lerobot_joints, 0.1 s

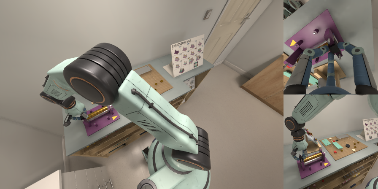R joints -43 39 86 -4 50 12, 416 395 111, 1 3 -100, 84 55 2, 22, tips 0 -13 147, 26 14 149, -11 7 148. Torso joints 309. Base. Camera 33 176 691, 50 -27 -82, -47 -88 0
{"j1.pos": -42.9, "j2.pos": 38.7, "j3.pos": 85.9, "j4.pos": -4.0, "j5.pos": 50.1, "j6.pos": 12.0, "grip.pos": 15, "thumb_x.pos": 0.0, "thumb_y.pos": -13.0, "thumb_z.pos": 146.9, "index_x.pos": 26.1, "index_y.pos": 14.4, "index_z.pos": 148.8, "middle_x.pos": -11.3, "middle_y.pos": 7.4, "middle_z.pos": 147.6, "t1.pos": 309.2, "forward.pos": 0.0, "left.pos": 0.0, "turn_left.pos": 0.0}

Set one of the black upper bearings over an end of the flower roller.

{"j1.pos": -43.0, "j2.pos": 39.0, "j3.pos": 85.8, "j4.pos": -4.0, "j5.pos": 49.9, "j6.pos": 12.1, "grip.pos": 5, "thumb_x.pos": 0.0, "thumb_y.pos": -12.1, "thumb_z.pos": 147.1, "index_x.pos": 21.8, "index_y.pos": 11.7, "index_z.pos": 147.4, "middle_x.pos": -9.7, "middle_y.pos": 8.0, "middle_z.pos": 147.2, "t1.pos": 309.2, "forward.pos": 0.0, "left.pos": 0.0, "turn_left.pos": 0.0}
